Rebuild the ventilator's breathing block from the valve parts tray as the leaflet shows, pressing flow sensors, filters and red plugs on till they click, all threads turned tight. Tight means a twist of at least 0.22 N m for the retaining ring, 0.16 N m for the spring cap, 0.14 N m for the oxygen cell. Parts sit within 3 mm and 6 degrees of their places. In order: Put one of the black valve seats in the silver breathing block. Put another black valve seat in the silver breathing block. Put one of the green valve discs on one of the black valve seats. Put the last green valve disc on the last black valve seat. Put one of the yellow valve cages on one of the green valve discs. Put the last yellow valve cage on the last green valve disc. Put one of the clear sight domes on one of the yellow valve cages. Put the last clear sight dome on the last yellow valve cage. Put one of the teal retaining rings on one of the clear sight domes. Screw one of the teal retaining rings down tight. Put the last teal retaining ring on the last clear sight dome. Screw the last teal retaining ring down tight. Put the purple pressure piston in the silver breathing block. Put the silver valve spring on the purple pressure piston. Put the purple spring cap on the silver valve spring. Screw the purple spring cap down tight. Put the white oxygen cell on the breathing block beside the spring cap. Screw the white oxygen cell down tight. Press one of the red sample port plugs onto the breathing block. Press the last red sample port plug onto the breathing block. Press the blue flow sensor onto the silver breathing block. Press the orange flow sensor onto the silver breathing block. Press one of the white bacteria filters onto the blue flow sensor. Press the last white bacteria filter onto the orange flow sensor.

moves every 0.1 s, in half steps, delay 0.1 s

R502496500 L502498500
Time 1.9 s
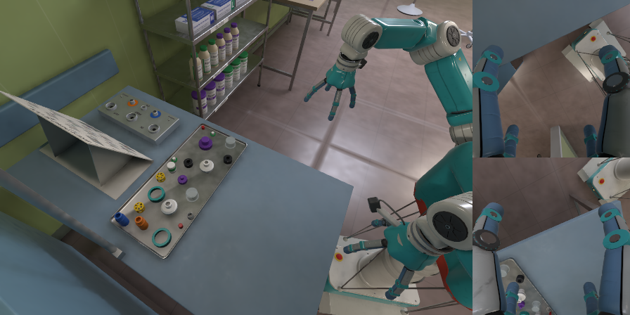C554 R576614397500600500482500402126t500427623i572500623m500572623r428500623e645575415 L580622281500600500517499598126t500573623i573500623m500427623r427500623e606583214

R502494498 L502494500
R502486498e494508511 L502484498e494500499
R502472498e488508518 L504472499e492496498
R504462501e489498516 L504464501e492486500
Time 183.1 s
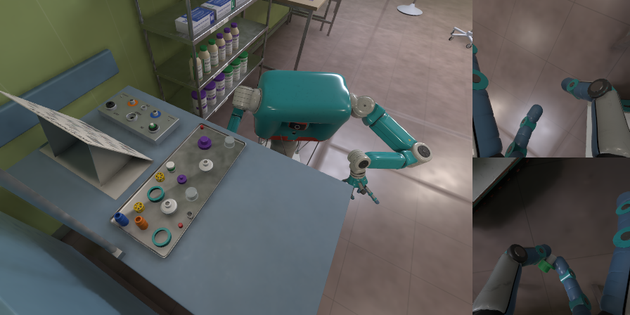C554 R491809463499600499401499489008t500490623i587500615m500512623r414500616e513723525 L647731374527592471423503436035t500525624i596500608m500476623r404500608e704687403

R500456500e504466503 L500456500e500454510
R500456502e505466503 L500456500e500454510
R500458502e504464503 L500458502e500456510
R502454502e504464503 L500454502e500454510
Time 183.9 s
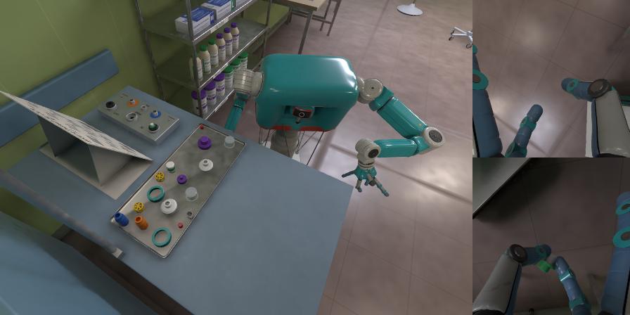C554 R491791463499600499401499489008t500490623i587500615m500512623r414500616e515707526 L647713374527592471423503436035t500525624i596500608m500476623r404500608e704667407

R500456502e504462501 L502456502e500456508
R500456500e502462500 L502456500e500456508
R500454500e502462500 L500454500e499454506
R500454502e504462501 L500454502e499454506
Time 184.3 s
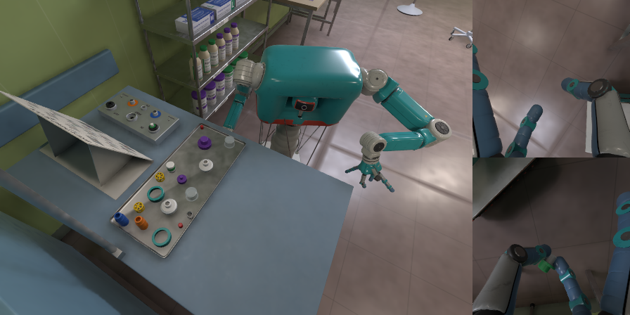C554 R491781463500600499401499489008t500490623i587500615m500512623r414500616e516698526 L648703374527592471423503436035t500525624i596500608m500476623r404500608e704657408

R500454502e504462501 L500456502e499456506
R500456502e504462501 L500458500e499456506
R500454502e504462501 L500456500e499456504
R500456502e504464501 L500456500e499458504
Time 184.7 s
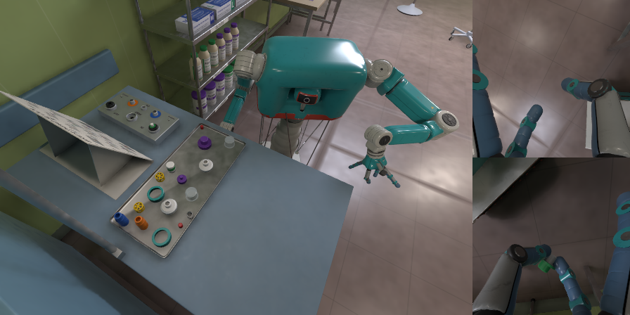C554 R491772464500600499401499489008t500490623i587500615m500512623r414500616e517690526 L648695374527592471423503436035t500525624i596500608m500476623r404500608e703647409

R500458500e504466499 L500458500e499460504
R500462500e503466496 L500462502e499462504
R500460502e504464499 L500460502e499460504
R500458502e504464499 L500458500e499458504
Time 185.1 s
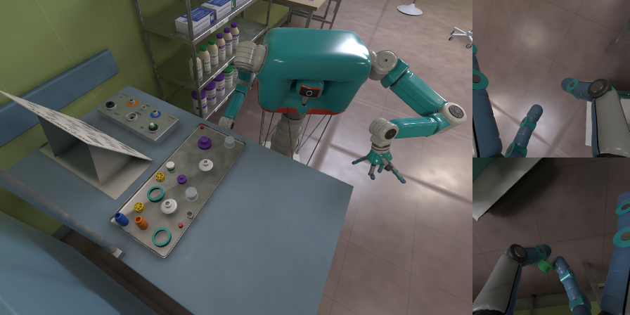C554 R491763464499600499401499489008t500490623i587500615m500512623r414500616e518682526 L648686375527592471423503436035t500525624i596500608m500476623r404500608e703639410

R502458500e504464499 L500460500e499460504
R502458500e505464497 L500460500e499460504
R500460502e505464497 L500460500e499458504
R500466502e503466495 L500466502e499462504
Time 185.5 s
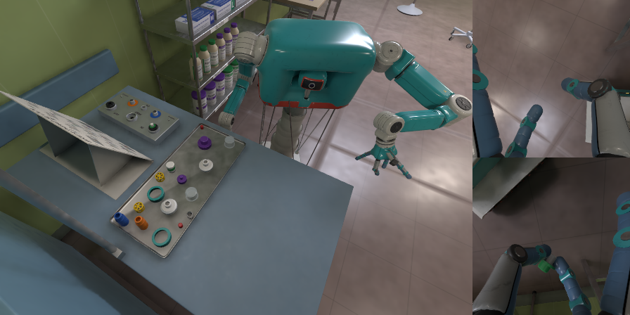C554 R491754464500600499401499489008t500490623i587500615m500512623r414500616e519674526 L647678374527592471423503436035t500525624i596500608m500476623r404500608e703630411

R500472500502500500500t500503499i499500501m500494497r499500500e504468493 L500470502502500500500e499468504
R500478500e506478493 L500478500e499476504
R500484500e507488497 L500484500e500486502
R500490502e506496499 Le500494500
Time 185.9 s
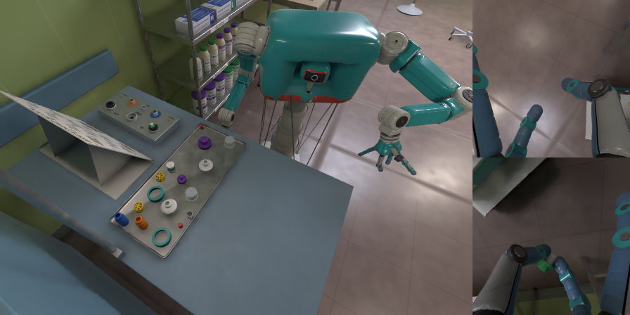C554 R491749464499600500401499489008t500490623i587500616m500512623r413500615e520669525 L647673375527592472423503436035t500525624i596500608m500476623r404500608e703624411

hold
hold
hold
R500492500 L500490500
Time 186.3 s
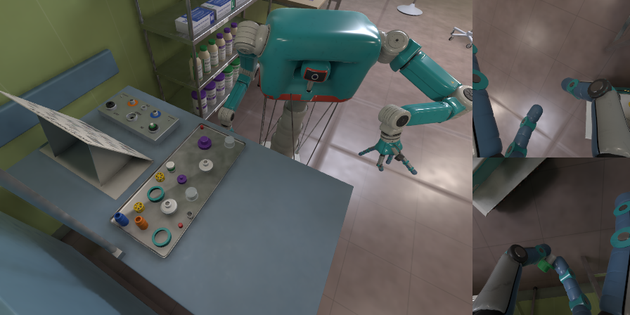C554 R491749464499600500401499489008t500490623i586500616m500511623r413500615e520669525 L647672375527592472423503436035t500525624i596500608m500476623r404500608e703624411

R500480500e500484500 L500478500e500482502
R500466500e498468500 L500464500e499466504
R500454500e500458500 L500452500e500456502
R500446500e502458502 L500446502e500452502
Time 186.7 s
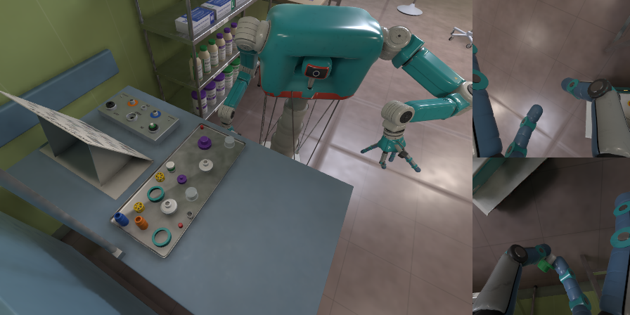C554 R491742464499600500401499489008t500490623i586500616m500511623r413500615e520663525 L647665375527592472423503436035t500525624i596500608m500476623r404500608e703618412

R500448500e502458502 L500450500e500454502
R500452500e500458502 L500452500e500456502
R500456500e500460500 L500458502e500458502
R500456500e500460500 L500456502e500456502
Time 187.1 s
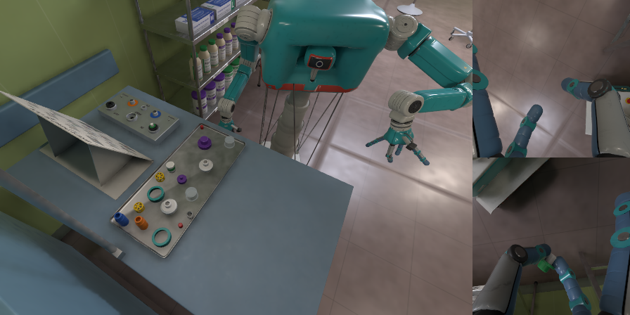C554 R491732464499600500401499489008t500490623i586500616m500511623r413500615e520654526 L647655375527592472423503436035t500525624i596500608m500476623r404500608e702608412

R500456500e500458500 L500456500e500458502
R500456502e500458502 L500454500e500456502
R500458502e500458500 L500458500e500458502
R500462500t500504498m500496498e500460500 L502462502e500460502
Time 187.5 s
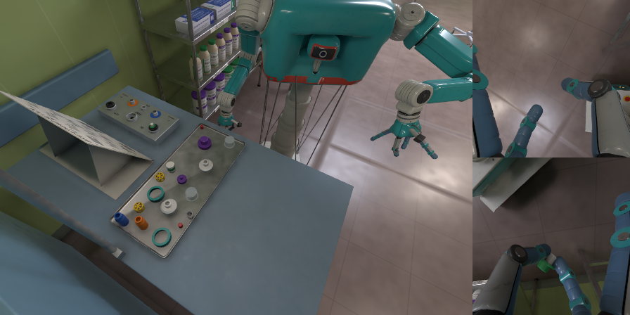C554 R491723464499600500401499489008t500490623i586500616m500511623r413500615e520645526 L647646374527592472423503436035t500525624i596500608m500476623r404500608e702598412

R500468500e499462496 L500470502e500464502
R500482500e498476498 L500482500
Re500494500
hold
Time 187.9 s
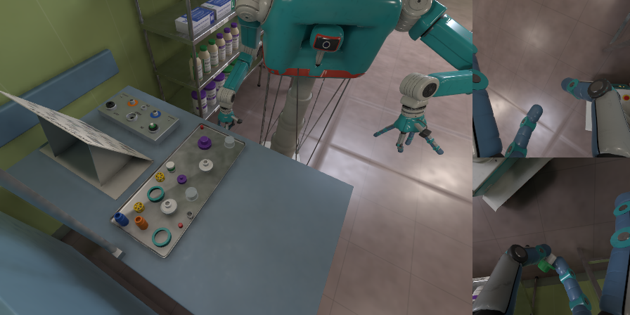C554 R491719464499600500401499489008t500490623i586500616m500512623r413500615e520640525 L647643375527592472423503436035t500525624i596500608m500476623r404500608e702593412

hold
hold
hold
B500500497
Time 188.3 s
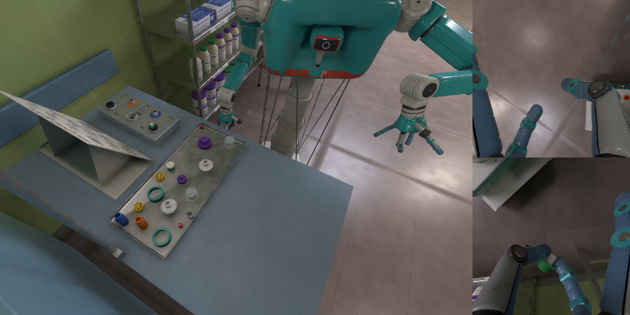C554 R491719464499600500401499489008t500490623i586500616m500512623r413500615e520640525 L647642375527592472423503436035t500525624i596500608m500476623r404500608e702593412

B500500489
B500500478
B500500467
R500498502 B500499458
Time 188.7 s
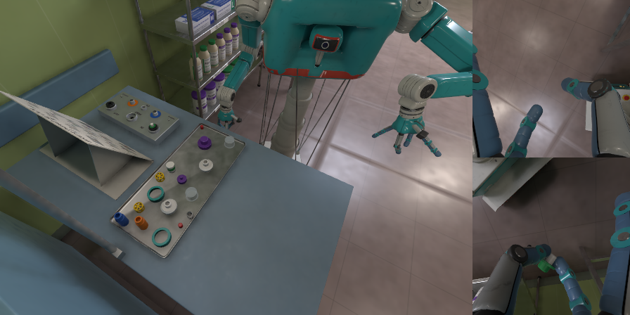C554 R491719469499600500400499494008t500490623i586500616m500512623r413500615e523640528 L642642371526592471420503440035t500525624i596500608m500476623r404500608e699593406

R500498502 L498498500 B500498450
L498498500 B500498441
B500497434
L498498500 B500496429
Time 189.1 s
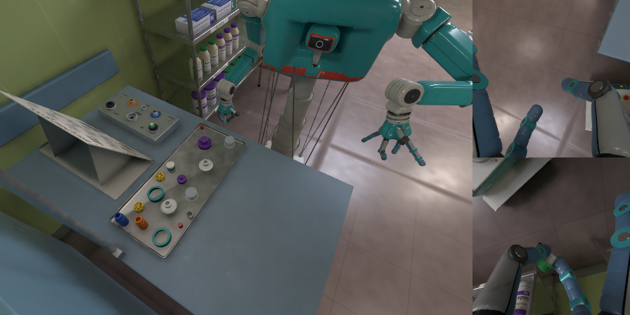C554 R491719484499600500400499510008t500490623i586500616m500512623r413500615e532640537 L625642363521592467412503453035t500525624i596500608m500476623r404500608e686593389

B500495424
B500494419
B500492417
B500491417
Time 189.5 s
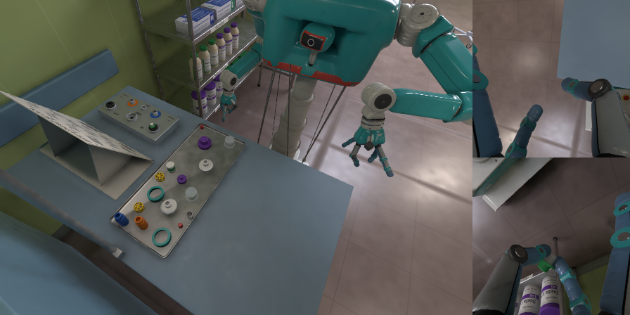C554 R495719504499600500405499532008t500490623i586500616m500512623r413500615e547640547 L598642356513592463403503475035t500525624i596500608m500476623r404500608e664594367

R500498502 B499489419
B498488421
B499486423
B499484428
